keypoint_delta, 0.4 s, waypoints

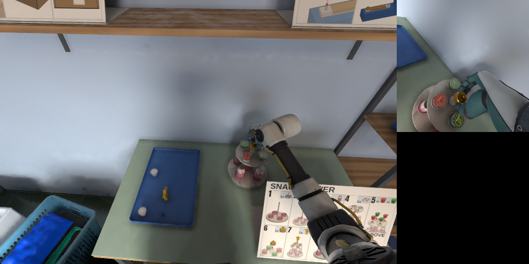R 240 603 552, 0 100 0, -23 0 97, 24, tips 15 26 124, 24 65 125, 6 65 125, -10 43 56, -22 42 51. Base. Head -20 43. Camera 802, 0 69 72, 100 0 0

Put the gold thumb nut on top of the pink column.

R502501500488499514510499487t500513497i499496499m500492497r500500500l500500500 B500500500
